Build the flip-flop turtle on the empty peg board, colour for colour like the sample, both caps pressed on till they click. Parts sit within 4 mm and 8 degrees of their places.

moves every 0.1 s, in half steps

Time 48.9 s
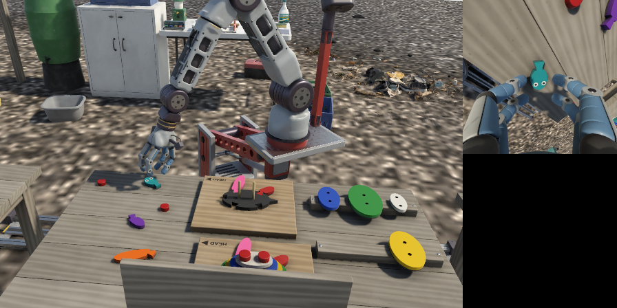C530 R436677532471594483440468427041t518472647i518528646m482528646r482472647e504542569

R496504499506500492500
R492510494509502483500
R489514494513502476500
R486518491516500470500
R485520493517500469500
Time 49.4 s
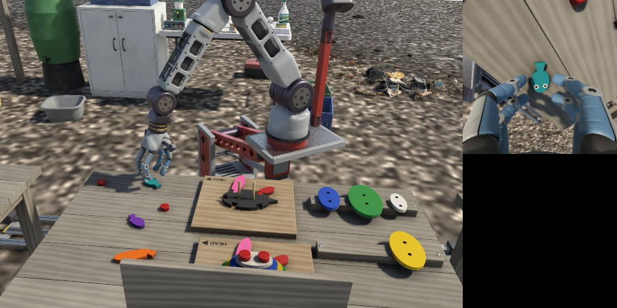C530 R434680531486599492436485425041t518472647i518528646m482528646r482472647e498547566

R487524493514500475500
R492524494510500482500
R497524497506500489500
R497522500t500502500i500499500m500499500r500502500
R497516500t500505500i500496500m500495500r500506500
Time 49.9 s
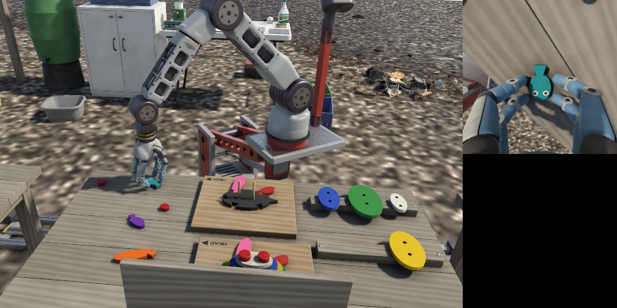C530 R432686530501600500435501424040t518472647i518528646m482528646r482472647e489555561

R499510499t500505500i500496500
Rt500505500i500496500m500496500r500506500
Rt500505500i500496500m500496500r500505500
Ri500496500m500496500
Rt500501500i500499500m500496500
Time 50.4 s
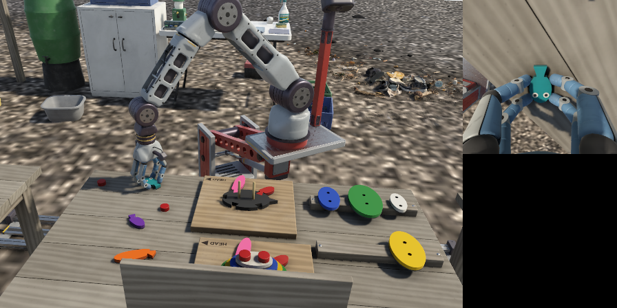C530 R432687530501600500435501424028t518479647i518523647m482522647r482479647e489555561

Rt500503499i500495499m500496499r500506498
Rt500506498i500492498m500492498r500510497
hold
Rt500503499i500495498m500495498r500505498
hold
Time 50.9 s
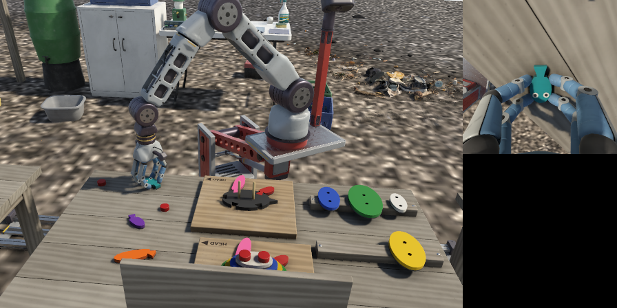C530 R432687530501600500435501424026t518480646i518522646m482521647r482481647e489555561

R500494500
R504484499500498500500
R517472492500494500500
R536462482500488500500
R561458468500480500500
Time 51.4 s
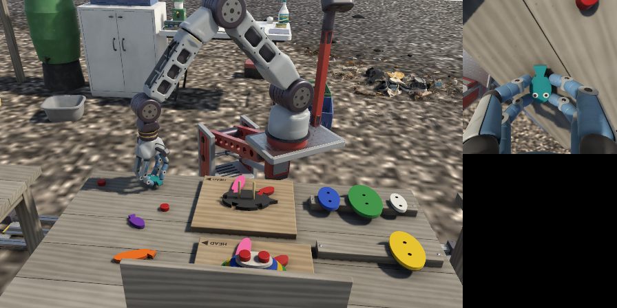C530 R436682528501600500438501422026t518480646i518522646m482521646r482481646e493552561

R582460458500472500500
R598466449500466500500
R604470446500464500500
R609478443500464500500
R611484445500464500500
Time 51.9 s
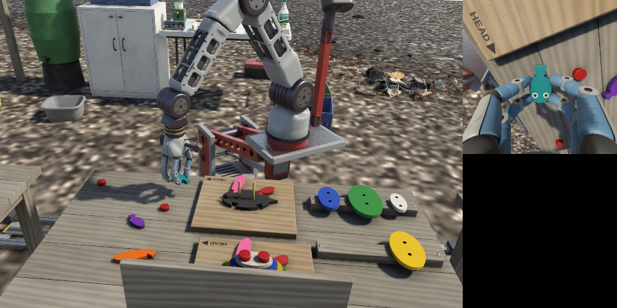C530 R460673516500600500463500407026t518480646i518522646m482521646r482481646e510542558

R609494443501462499500
R604502446501464499500
R585512456500470500500
R565516467499478499500t500504499
R538516479499488499500t500503499
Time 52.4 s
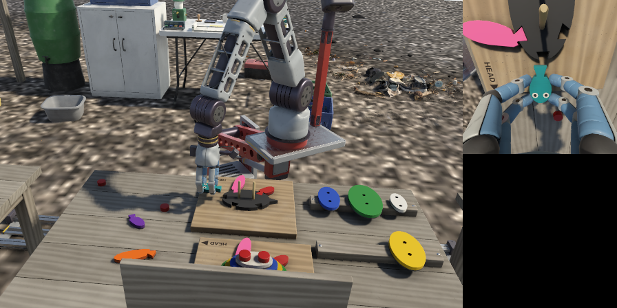C530 R483674503499600501490501401026t518480646i518522646m482521646r482481646e521540553

R520514492499494499500
R506510497
R501504499r500505499
hold
hold
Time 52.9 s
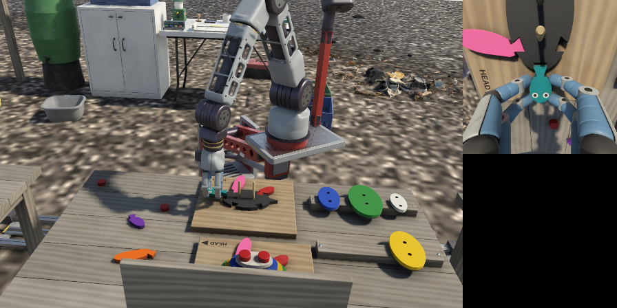C530 R486676502500600500493500400026t518480646i518522646m482521646r482481647e522541551

hold
R500502500
R500504500
R500508500
R501510501
R500516500
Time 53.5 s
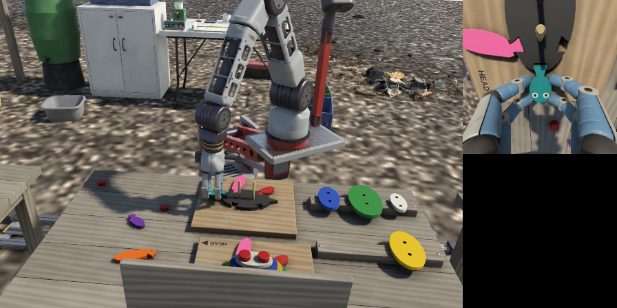C530 R486678502500600501492501400026t518480646i518522646m482521646r482481647e521541550

R500520500
R500520500
R500514500
R500508500
hold
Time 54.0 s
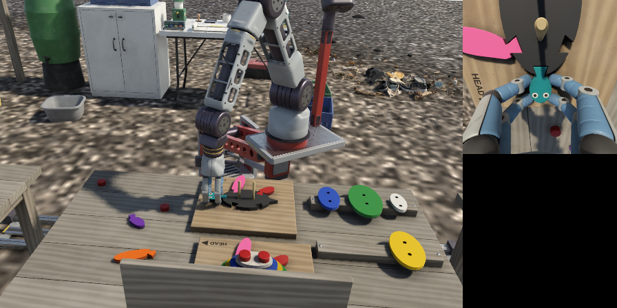C530 R486681502500600501492501400026t518480646i518522646m482521646r482481646e519543548

Rt500504499i500495499r500506498
Ri500494498m500494498r500507498
Ri500495499m500495499r500505499
Rt500501500i500498500m500498500r500502500
R500500500t500499500i500501500m500501500r500499500
hold
Rt500499500i500501500m500501500r500499500
Rt500499500i500501500m500501500r500499500
Rt500496500i500503500m500503500r500496500
Rt500492500i500507500m500507500r500490500
R500498500m500506500r500489500
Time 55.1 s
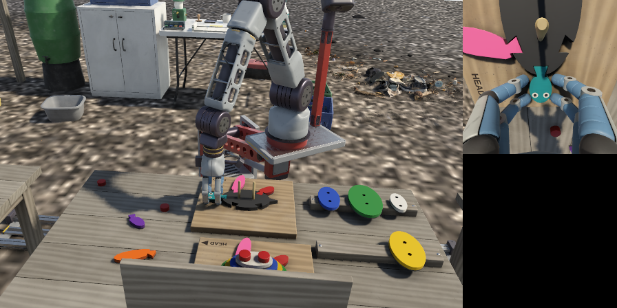C530 R486681502500600500492500400039t518473647i518528646m482527646r482474646e520543548

R499490499t500496500i500503500m500503500r500490500
R494480497500502500500r500496500
R480468491496508501500i500499500r500501500
R463462483493516504500t500501500m500499500r500502500
R438464471486528508500r500501500
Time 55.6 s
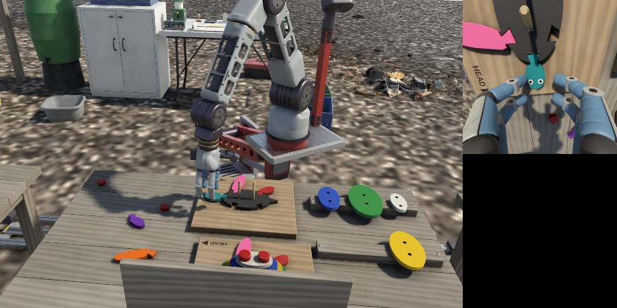C530 R481675500498600497485497401042t518471647i518530646m482529646r482469646e520541551

R416472460480538514500t500504499i500494499m500494499r500505499
R399484454472546517500t500501500i500499500m500499500r500501500
R392494449467548518500m500499500r500501500
R387506448467550515500i500501501m500502501r500501501
R387514448473548510500
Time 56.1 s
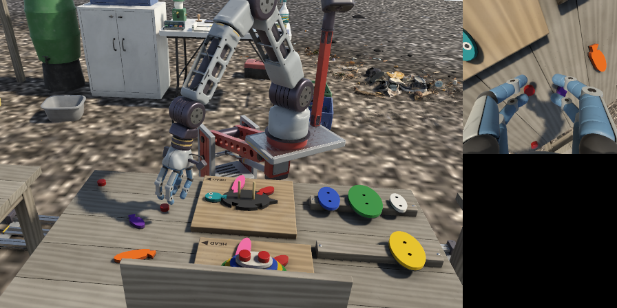C530 R454673487480595478449470419039t518473646i518528646m482527647r482472647e513544551

R396522451479544504500
R410524457484536498500
R437522470490526498500
R459514481494516497500
R482506490497508500500
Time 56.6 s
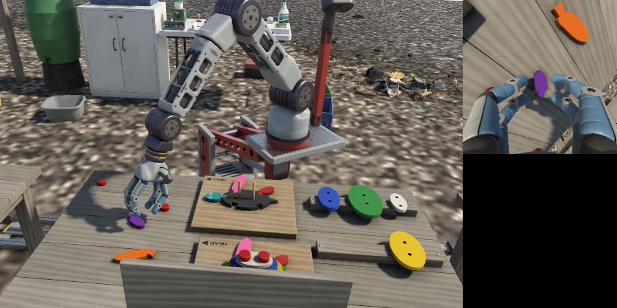C530 R436677478475593474431464437039t518473646i518528647m482528647r482473647e502554544

R493502496
hold
hold
hold
R499502499503500497500
R497504497507500493500
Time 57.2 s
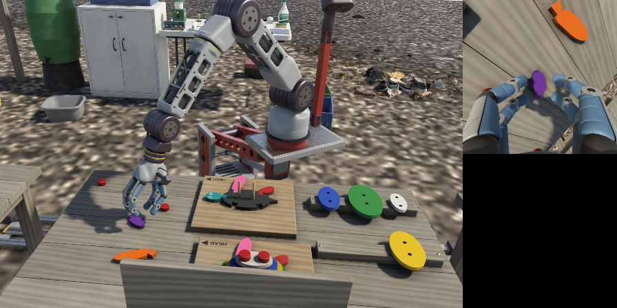C530 R436677478475594475430465437039t518473646i518528647m482528647r482473647e502555544

R493510493514500486500
R492512489520500478500
R489516486524500473500
R487518487527500473500
R490524490523500478500
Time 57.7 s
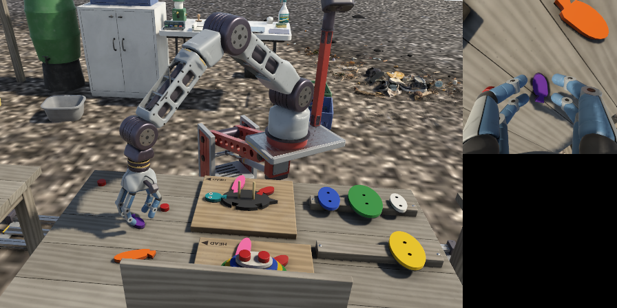C530 R434681476495600494426492433039t518473646i518528647m482528647r482473647e495566537

R493526493517500483500
R496524496510500490500
R497524497t500501500i500498500m500498500r500502500
R500518500t500505500i500495500m500494500r500506500
R500510500t500508500i500491500m500491500
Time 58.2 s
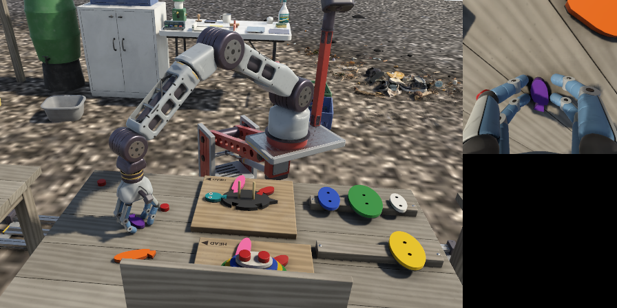C530 R433687475501600500426501433033t518476646i518525647m482524647r482476647e490575533

R500504500t500505500i500495500m500494500r500506500
Rt500505500i500495500m500494500r500506500
Rt500501500i500498499m500497499r500503499
Rt500504499i500493498m500492497r500508497
Rt500504498i500493497m500491496r500509496
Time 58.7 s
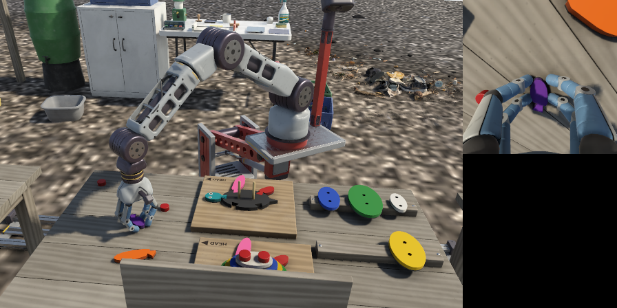C530 R433687475501600500426501433018t518482646i518516645m482520647r482479647e490575533

Ri500494498m500491497r500509497
hold
Rt500501500i500499500
hold
R501492499
R506484500
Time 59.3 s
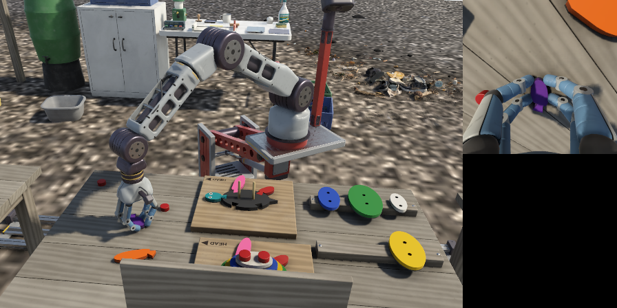C530 R433687475501600500426501433014t518484645i518514644m482520646r482480646e490575533

R524470502
R545460503
R573452506
R598454508
R619458510
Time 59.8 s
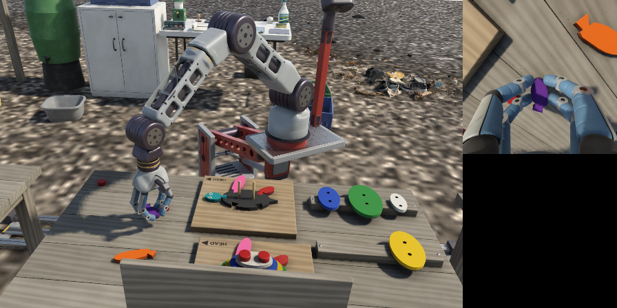C530 R447677476500600500426500433014t518484645i518514644m482520646r482480646e500563536

R626464511
R630466513
R630468513
R630468510
R629468511
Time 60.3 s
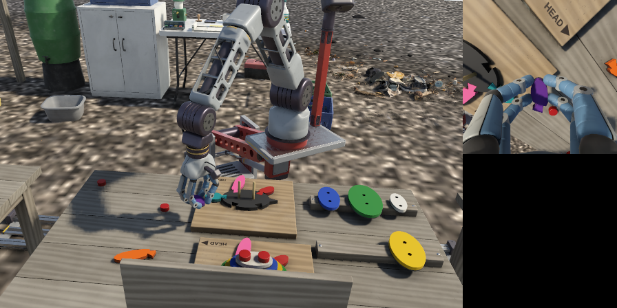C530 R480668479500600500426500433014t518484645i518514644m482520646r482480646e520547542

R629466511
R630468513501498499500i500498499
R629474511
R622486510
R605512510i500499500
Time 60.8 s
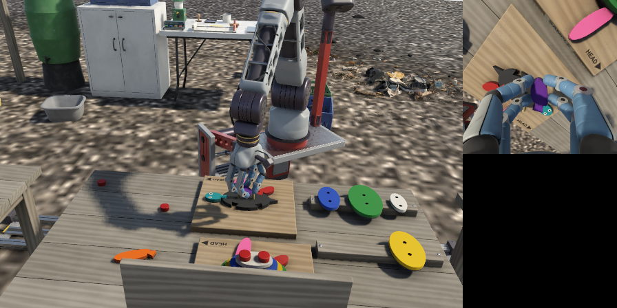C530 R513661482500600500426500432013t518484645i518513644m482520646r482480646e537537550

R585540507
R558562505
R535568502
R516556502
R507536501
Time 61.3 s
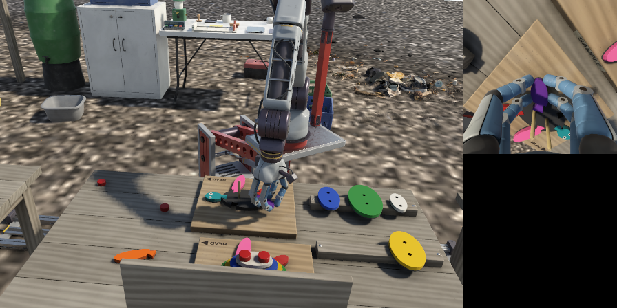C530 R526675483500600501426501432014t518484645i518513644m482520646r482480646e541540543

R501516501
hold
hold
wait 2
R500500500r500507498
R501504499
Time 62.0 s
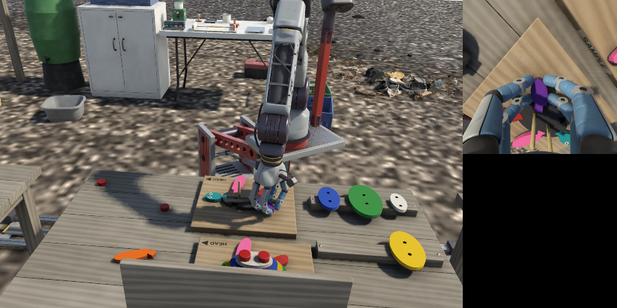C530 R527677483500600501426501432014t518484645i518513644m482520646r482480646e541541542

R501508499
R501512499
R500516500
R500520500
R500518500
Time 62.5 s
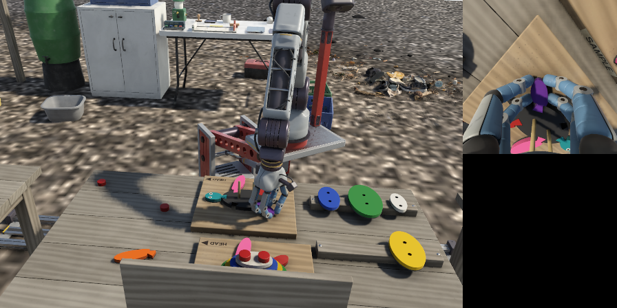C530 R527681483500600501426501432014t518484645i518513644m482520646r482480646e540543539

R500512500
R500506500i500498499
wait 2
R500500500t500501500i500499500m500496499r500504499
R500498500t500501500i500501500m500499500r500501500
Rt500499500m500501500r500499500
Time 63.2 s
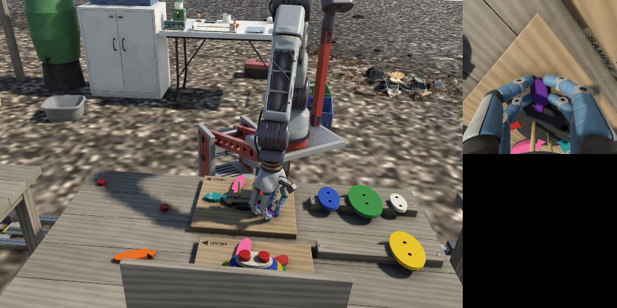C530 R527681483500600501426501432014t518483646i518513644m482520646r482479646e540543539

Ri500501500
Rt500498500i500501500m500501500r500499500
Rt500498500i500502500r500499500
Rt500495500i500506501m500505500r500495500
R500498500t500492501i500511502m500507500r500493500
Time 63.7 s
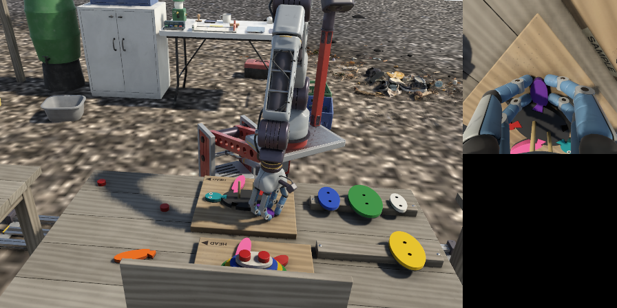C530 R527681483500600501426501432020t518480646i518516644m482522647r482477646e540543539

R499490499500498500500t500493501i500510502
R494480497t500495501i500508501m500503500r500498500
R479466493496492501500
R461458485493486504500t500498500i500503500
R432456474484476507500
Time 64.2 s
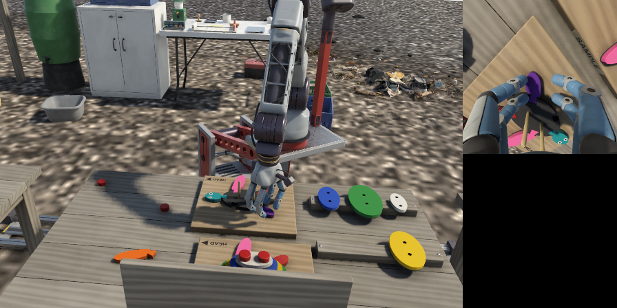C530 R523675481499600498430498428039t518472647i518527646m482528647r482472647e540541543

R411464464479470513500m500501500r500499500
R393470459472464520500i500501500
R386478455470460524500
R380484452476458527500
R377492449484460527500
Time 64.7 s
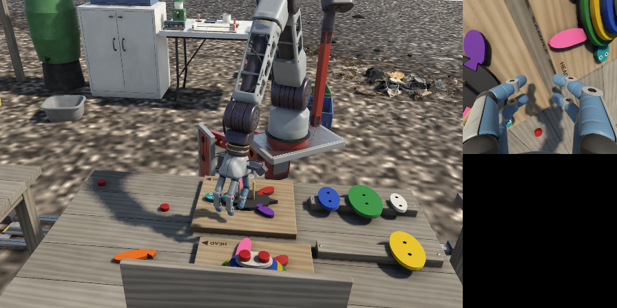C530 R496668470488596475458472414041t518471647i518529646m482529647r482471647e531540547

R377498449493460524500
R376504448501460521500
R376510448507460521500
R377518449507462521500
R379524451507462521500
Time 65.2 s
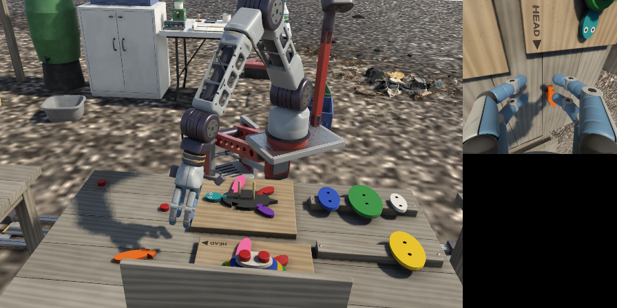C530 R464669457481593469496468405041t518471647i518529646m482529647r482471647e516551538

R382528451508462520500
R394530455508466517500
R414528464506472514500
R442522475504482510500
R466516486501490507500
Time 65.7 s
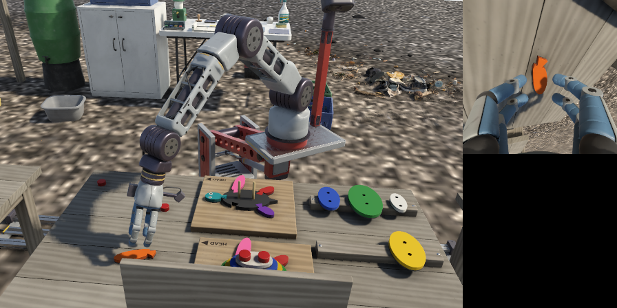C530 R440676447477593470526476407041t518471647i518529646m482529647r482471647e503567529

R485508493
hold
R500498500500500500500
hold
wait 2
R500502497503500497500
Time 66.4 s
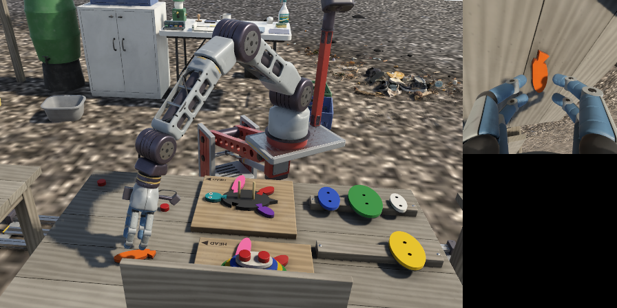C530 R438677446477592469528476407041t518471647i518529646m482529647r482471647e502568529

R497504494509500494500
R493510490516500487500
R492512489524500482500
R490518484530500476500
R489518483531498475500
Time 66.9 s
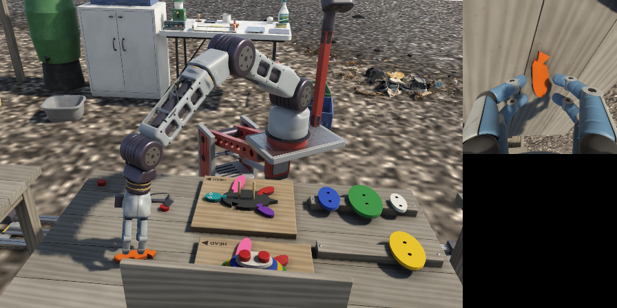C530 R437680444488598485526488404041t518471647i518529646m482529647r482471647e497580523

R492524486527498479500
R494526491520500486500
R497526494511500492500
R497524497t500502500i500499500m500498500r500502500
R499516501501500499500t500505500i500496500m500495500r500505500
